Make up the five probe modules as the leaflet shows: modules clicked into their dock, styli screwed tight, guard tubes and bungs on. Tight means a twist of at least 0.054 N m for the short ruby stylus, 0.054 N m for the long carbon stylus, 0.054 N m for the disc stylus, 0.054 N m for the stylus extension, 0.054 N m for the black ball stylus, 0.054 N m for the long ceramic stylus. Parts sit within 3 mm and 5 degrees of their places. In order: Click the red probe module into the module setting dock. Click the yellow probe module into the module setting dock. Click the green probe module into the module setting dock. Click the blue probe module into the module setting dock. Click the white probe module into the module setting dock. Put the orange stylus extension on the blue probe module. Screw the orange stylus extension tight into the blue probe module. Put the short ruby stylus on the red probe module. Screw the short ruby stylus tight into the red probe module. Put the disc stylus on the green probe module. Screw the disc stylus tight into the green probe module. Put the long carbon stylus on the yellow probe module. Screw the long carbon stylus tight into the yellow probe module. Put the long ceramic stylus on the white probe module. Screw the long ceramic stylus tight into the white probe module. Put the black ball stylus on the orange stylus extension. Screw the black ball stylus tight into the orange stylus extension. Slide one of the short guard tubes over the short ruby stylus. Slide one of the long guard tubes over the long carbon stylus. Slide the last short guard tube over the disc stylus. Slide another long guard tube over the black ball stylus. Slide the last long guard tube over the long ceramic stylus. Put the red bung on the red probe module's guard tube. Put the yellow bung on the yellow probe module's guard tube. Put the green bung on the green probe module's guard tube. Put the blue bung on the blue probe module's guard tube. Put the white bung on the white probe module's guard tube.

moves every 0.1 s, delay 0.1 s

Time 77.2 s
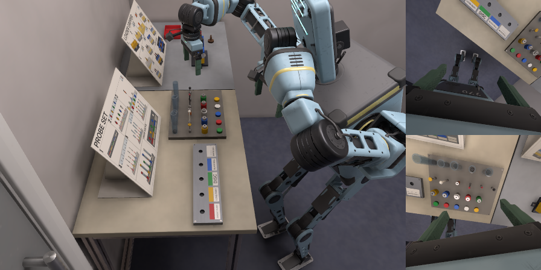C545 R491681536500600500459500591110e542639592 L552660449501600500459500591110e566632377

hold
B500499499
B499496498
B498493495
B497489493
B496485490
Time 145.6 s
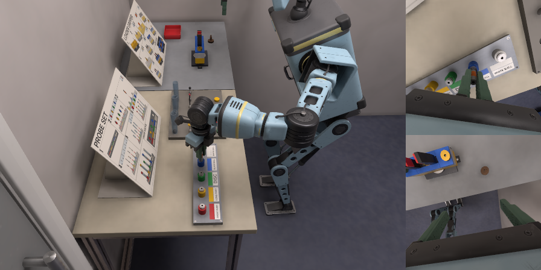C545 R529681673500600500498500600110e598639705 L499721449499600500562500579012e573664427

L500500500500504500500
L500500500500525500500
L500500500500547500500
L500500500500558500500e500498500
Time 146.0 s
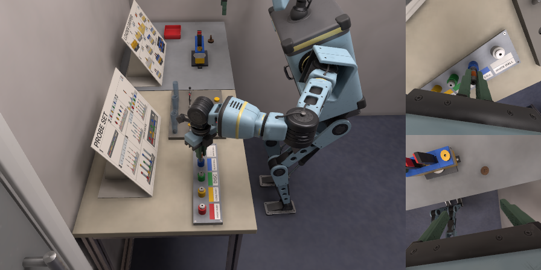C545 R529681673500600500498500600110e598639705 L499721449500600501585500552012e573665427

L500500500500559500500
L500500500500559500500
L500500500500560500500
L500500500500560500500e500499500
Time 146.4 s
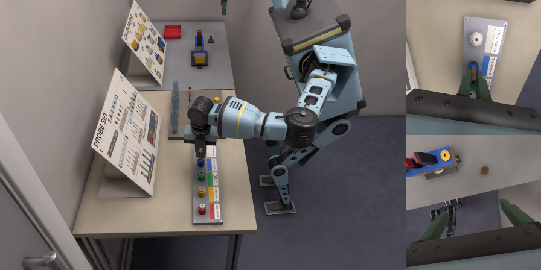C545 R529681673500600500498500600110e598639705 L499721449500600501595500468012e573665427

L500500500500560500500
L500500500500559500500
L500500500500559500500
L500500500500560500500e500499500
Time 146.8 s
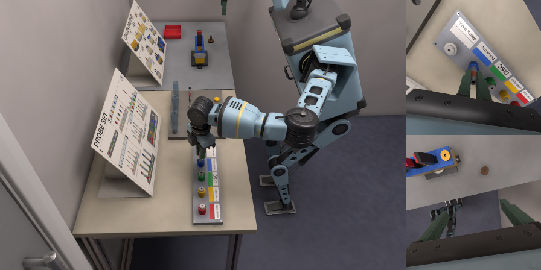C545 R529681673500600500498500600110e598639705 L499721449500600501535501407012e573665427

L500500500500560500500
L500500500500560500500
L500500500500560500500
L500500500500559500500e500498500
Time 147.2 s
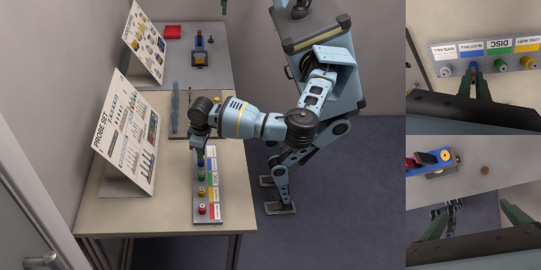C545 R529681673500600500498500600110e598638705 L499721449500600501450500414012e573665427

L500500500500559500500
L500500500500560500500
L500500500500560500500
L500501500500559500500
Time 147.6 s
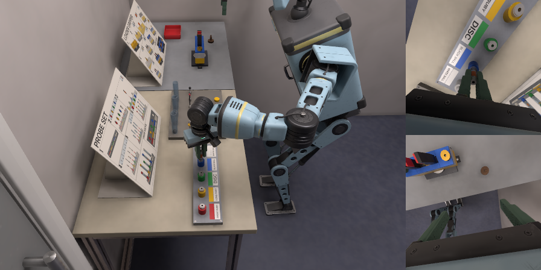C545 R529681673500600500498500600110e598638705 L499721449500600501401500484012e573665427

L500501500500559500500e500497500
L500501500500560500500
L500501500500560500500
L500501500500560500500
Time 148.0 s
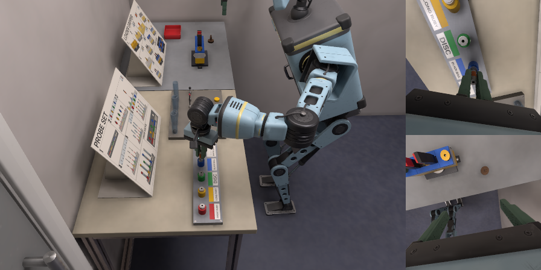C545 R529681673500600500498500600110e598638705 L499721449500600501425499566012e573665427

L500500500500560500500
L500501500500559500500
L500501500500555500500e500497500
L500500500500535500500
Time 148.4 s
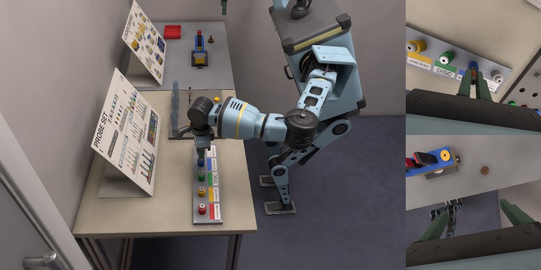C545 R529681673500600500498500600110e598638705 L499721449500600501501499600012e573665427

L500500500500513500500
hold
hold
L500500500500477500514
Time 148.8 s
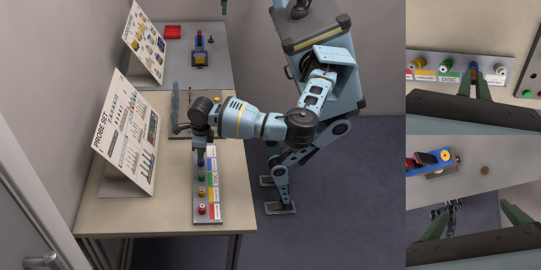C545 R529681673500600500498500600110e598638705 L499721449500600501512499599012e573665427

L500500500500453500507
L500500500500443500500
L500500500500443500500
L500500500500443500500
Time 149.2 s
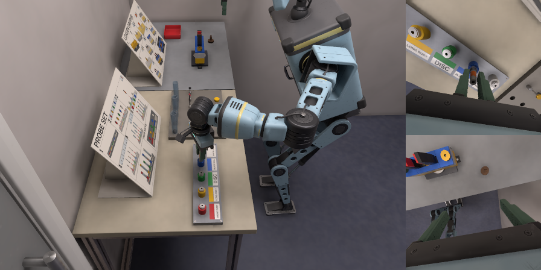C545 R529681673500600500498500600110e598638705 L499721449500600500441500581019e573666427

L500500500500442500500e500496500
L500500500500442500500
L500500500500443501500
L500501500500443500500
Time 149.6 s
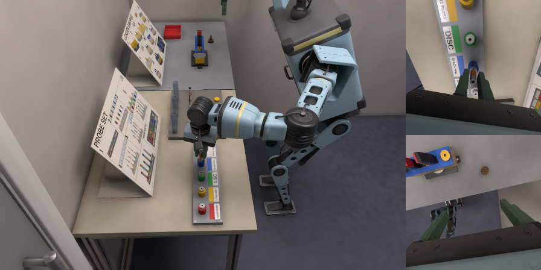C545 R529681673500600500498500600110e598639705 L499721449500600500400500509019e573665427

L500500500500443500500
L500499500500443500500
L500500500500442501500e502497499
L500500500500442501500
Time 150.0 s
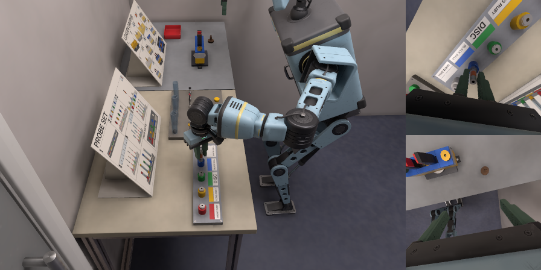C545 R529681673500600500498500600110e598639705 L499722449500600500428500431019e573665427

L500500500500443500500
L500500500500443500500
L500500500500443500500
L500500500500443500500e501496500
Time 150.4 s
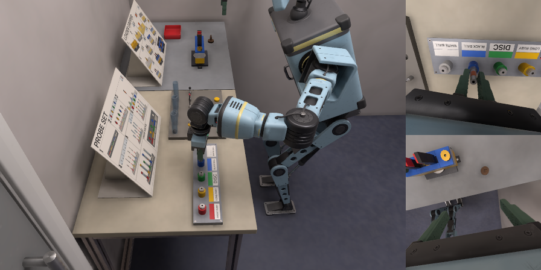C545 R529681673500600500498500600110e598639705 L499721449500600500504500400019e573665427

L500500500500443500500
L500500500500443500500
L501501500500442500500
L500500500500442500500
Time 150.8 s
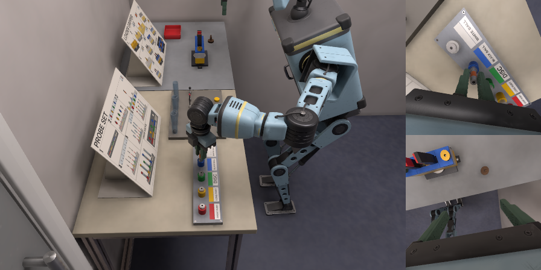C545 R529681673500600500498500600110e598638705 L499721449500600500578500437019e573665427

L500500500500443500500
L500500500500443500500e500497500
L500500500500447500492
L500499500500467500500
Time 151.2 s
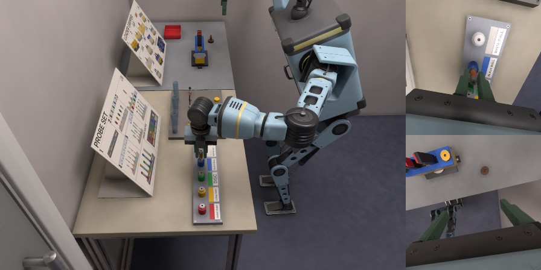C545 R529681673500600500498500600110e598639705 L499721449500600500599500515019e573664427

L500500500500487500500
hold
hold
L500500500500501500495
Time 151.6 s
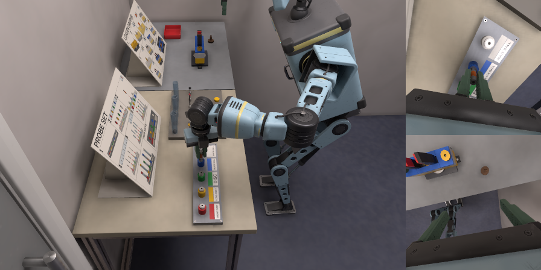C545 R529681673500600500498500600110e598638705 L499721449500600500596500526012e573664427

hold
hold
L500500500500504500495
L500500500500523500500
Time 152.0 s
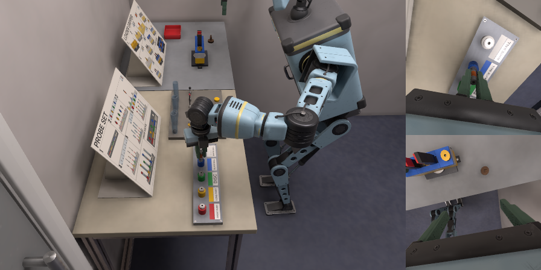C545 R529681673500600500498500600110e598638705 L499721449500600500597500524012e573664427

L500500500500545500500
L500500500500555500500
L500500500500557500500e500498500
L500500500500557500500
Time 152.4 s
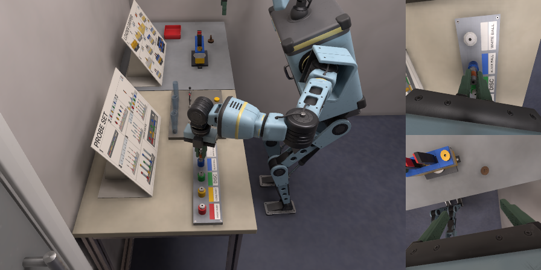C545 R529681673500600500498500600110e598638705 L499721449500600500588500452012e573665427

L500500500500557500500
L500500500500557500500
L500500500500558500500
L500500500500558500500e500497500
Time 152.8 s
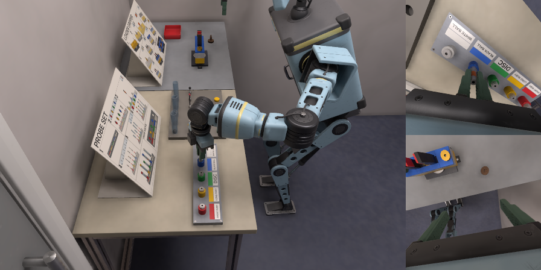C545 R529681673500600500498500600110e598638705 L499722449499600500522500402012e573665427

L500501500500557500500
L500501500500557500500
L500501500500557499500
L500501500500557500500
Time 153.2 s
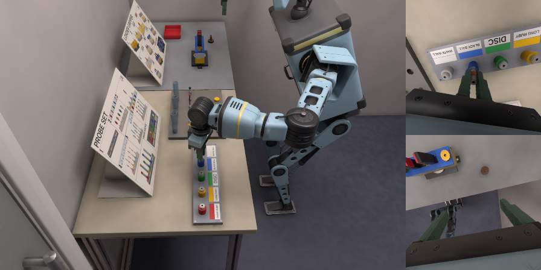C545 R529681673500600500498500600110e598638705 L499722449500600500441500419012e573665427

L500501500500558500500
L500501500500558500500e500498500
L500501500499558500500
L500501500500557500500
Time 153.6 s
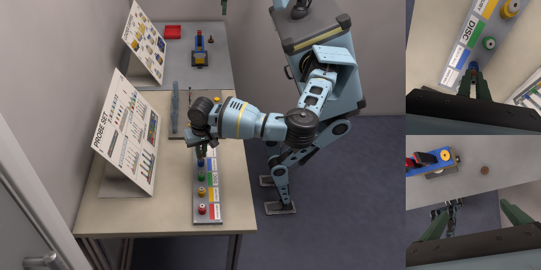C545 R529681673500600500498500600110e598638705 L499722449499600500400499491012e573665427

L500501500500557500500
L500501500500558500500
L500501500499558500500e500498500
L500501500500558500500
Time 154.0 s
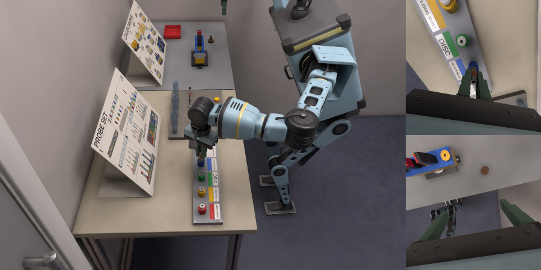C545 R529681673500600500498500600110e598638705 L499722449499600500427499568012e573665426

L500501500500558500500
L500501500500558500500
L500501500500554500500
L500502500500534500500
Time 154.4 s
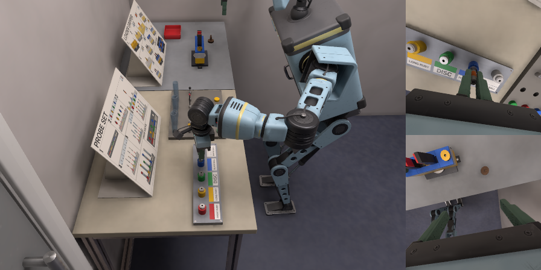C545 R529681673500600500498500600110e598638705 L499722449499600501501499600012e574666426

hold
L500502500500502500500
hold
L500501500500500500515
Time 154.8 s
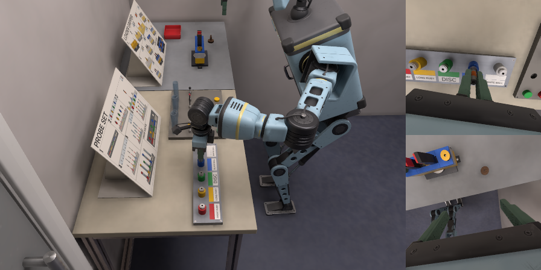C545 R529681673500600500498500600110e598638705 L499722449499600501512499599012e574666426

L500501500500500500514
hold
hold
L500498500
L500487500
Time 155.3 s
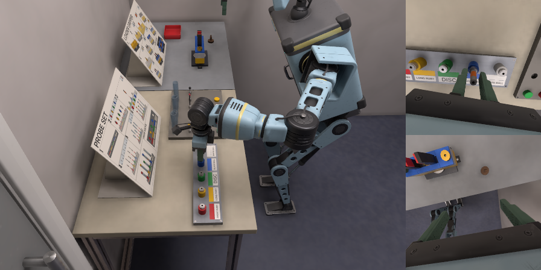C545 R529681673500600500498500600110e598638705 L499722449499600501513499599026e574666426

L499472501e498489501
L499459506e495483503
L498454514
L496464529500499500500
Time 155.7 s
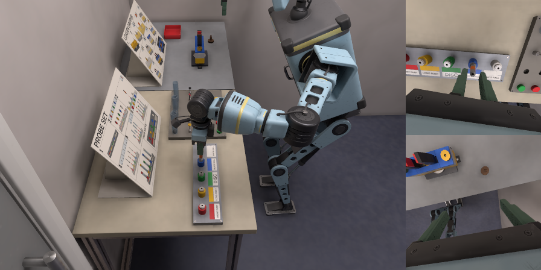C545 R529681673500600500498500600110e598639705 L499709451499600501513499599026e572660427

L494480543500498499500
L492493552500497499500
L492500554500497500500
L492504555500498500500
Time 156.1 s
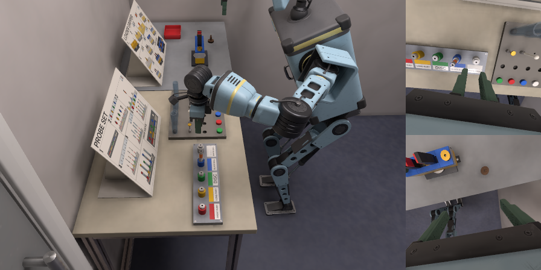C545 R529681673500600500498500600110e598639705 L496701470500600500509500600026e562658434

L493504555500498500500e472494522
L493504554500498500500e473493525
L492503554501498500500e473495527
L492504554501497500500e473496529
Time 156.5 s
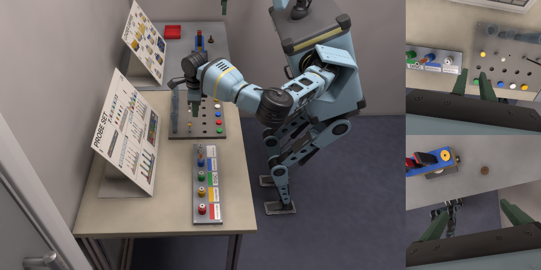C545 R529681673500600500498500600110e598638705 L493702493500600500506500600026e550656445

L492503554
L492503554500498500500
L493503554500498500500
L493504554500497500500
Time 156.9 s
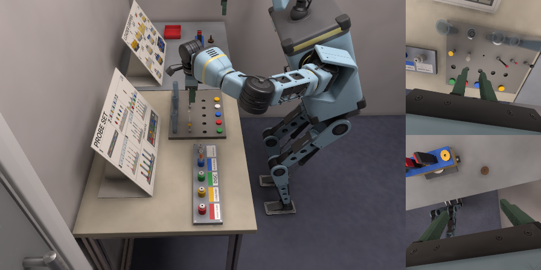C545 R529681673500600500498500600110e598639704 L490704516500600500502500600026e539655460

L493505553
L493511549501498501500
L494518543501498501500
L496527530e491509524
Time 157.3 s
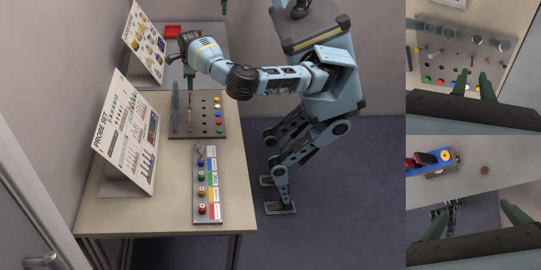C545 R529681673500600500498500600110e598639704 L487708538500600500499500600026e531657477

L497533518
L498530507
L500525502
L500514500
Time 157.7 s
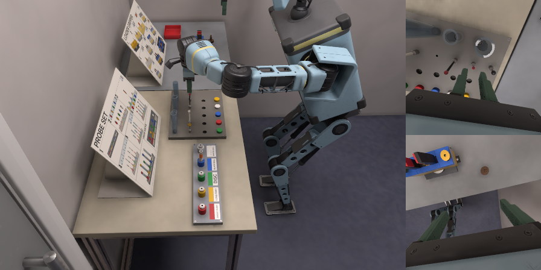C545 R529681673500600500498500600110e598638705 L486720545500600500498500600026e530662481

hold
hold
hold
L500511500
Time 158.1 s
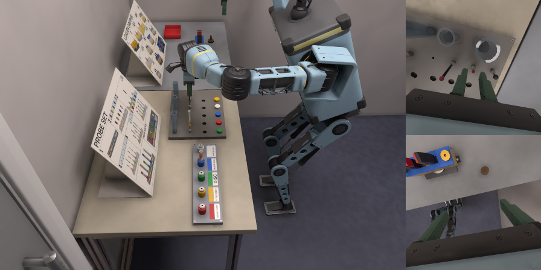C545 R529681673500600500498500600110e598638705 L486723545500600500498500600026e530663481

L500522500500499500500
L501526500
L500520500500500500475
L500512500
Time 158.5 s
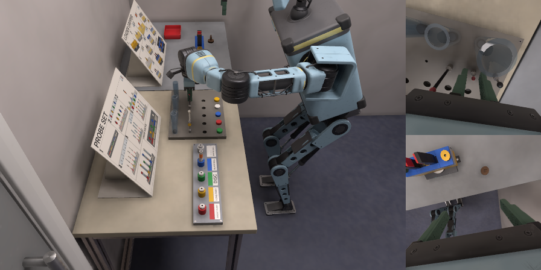C545 R529681673500600500498500600110e598638705 L486732545500600500497500600025e529668481

L500504500
hold
L500498500
L500487500
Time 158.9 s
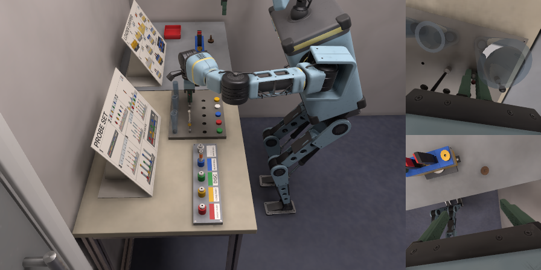C545 R529681673500600500498500600110e598638705 L486733545500600500498500600011e529668481

L500472500
L500458498500497500500
L501452493500492500500
L502456481500478500500
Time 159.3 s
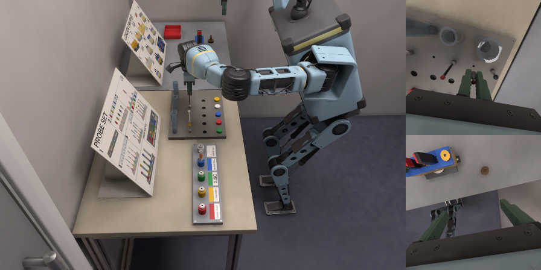C545 R529681673500600500498500600110e598638705 L486717544499600501492499600011e530660479

L503467469500464499500e510479477
L503481462500455499500e513485471
L504492459500451500500e514491469
L504499459500451500500
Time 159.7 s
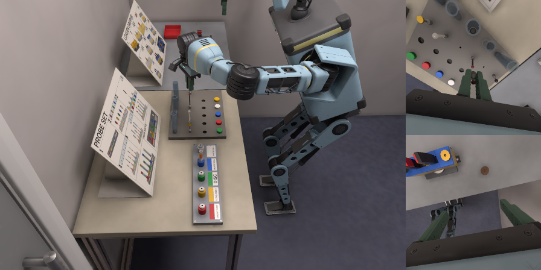C545 R529681673500600500498500600110e598639705 L488707529499600500436499577011e535654467

L504501459500451500500
L504501459500450500500
L504500459500450500500
L504500459500450500500e518498474
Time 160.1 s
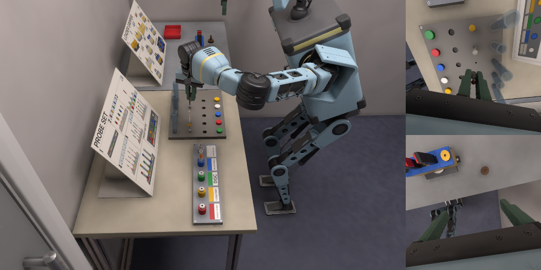C545 R529681673500600500498500600110e598639705 L489707511499600500401499513011e543654454

L504501459500451500500e519498476
Re500498499 L504501460500451500500e519498477
L504501459500450499500e519501479
L504500459500450500500e521500479
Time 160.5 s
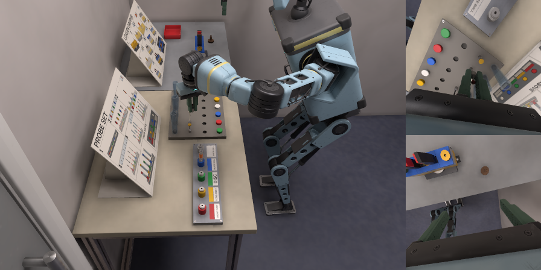C545 R529682673500600500498500600110e599638704 L491708494500600500418500443011e551654444

L504499459500451500500
L504500460500451500500
L504501459500450500500
L504500459499450500500
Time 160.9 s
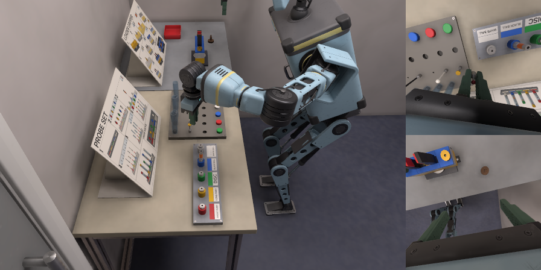C545 R529681673500600500498500600110e599638704 L492708476499600501478500403011e560655436

L504500459500450500500e518501487
L504501460500451500500e518500488
L504500459500451500500e517502489
L504500459500451500500e514501491
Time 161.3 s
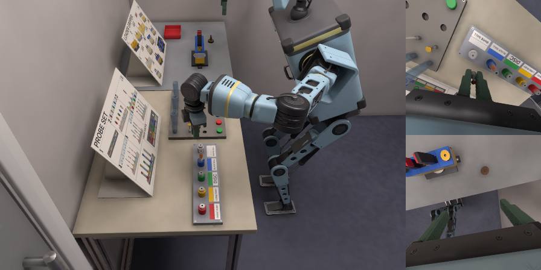C545 R529681673500600500498500600110e599638704 L494708458499600500549501413011e567655431

L504501459500450500500
L504500460500450500500
L505502460500451500500
L504501459499451500500
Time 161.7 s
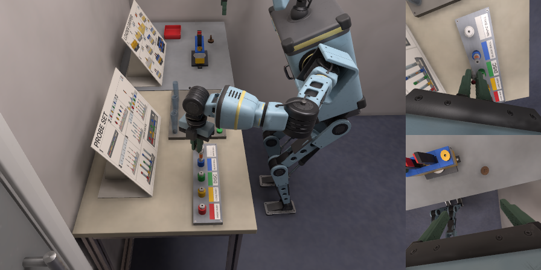C545 R529681673500600500498500600110e599638704 L496708441499600501595501469011e573657428

L504500459499450500500
L504500460500450500500e505498498
L504501460500451500500
L504500459500451500500
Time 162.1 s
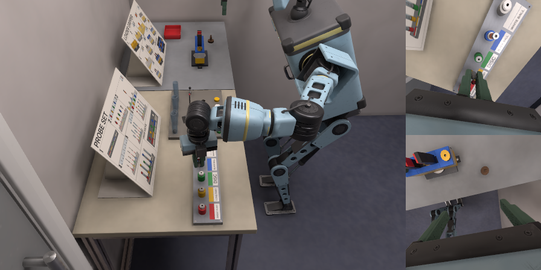C545 R529681673500600500498500600110e599638704 L497708423499600500591501541011e575657427

L504501459500451500500
L504502459500450500500
L504506460500452500500
L504516467499459500500
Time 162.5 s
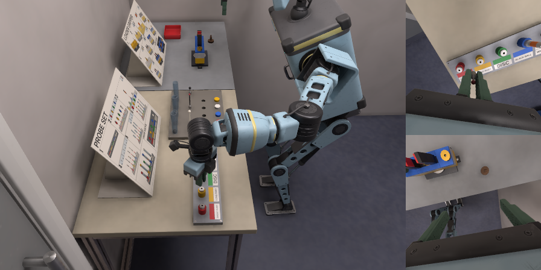C545 R529681673500600500498500600110e599638704 L499709406499600501540499592011e574658427

L503524475499469500500
L501526485499482500500
L500523494500492500500
L500514499
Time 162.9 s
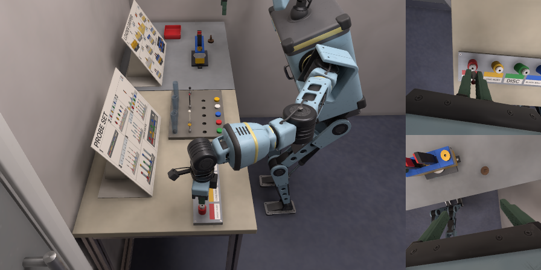C545 R529681673500600500498500600110e599638704 L500720398499600500510500600011e572662428

hold
hold
hold
L500502499
L500504499
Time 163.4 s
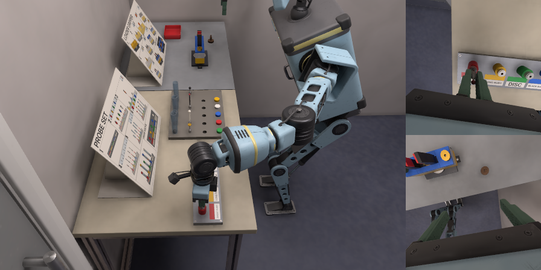C545 R529681673500600500498500600110e599638704 L500721398499600500510500600011e572663428

L500505500
L500505500500504500500
L500503500500524500500
L500501500500545500500e500499500
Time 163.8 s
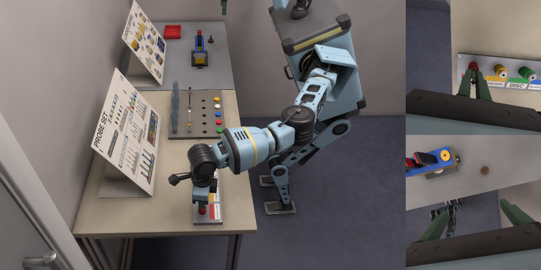C545 R529681673500600500498500600110e599638704 L500723398499600500516500599011e571663428

L500501500500556500500
L500501500500559500500
L500501500500559500500
L500501500500558500500
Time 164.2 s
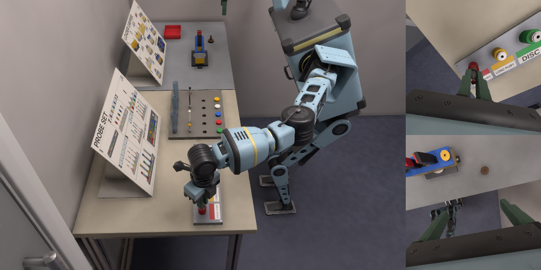C545 R529681673500600500498500600110e599638704 L500723398499600500583500556011e571664428

L500501500500558500500e501499500
L500501500500558500500
L500501500500559500500
L500501500500559500500
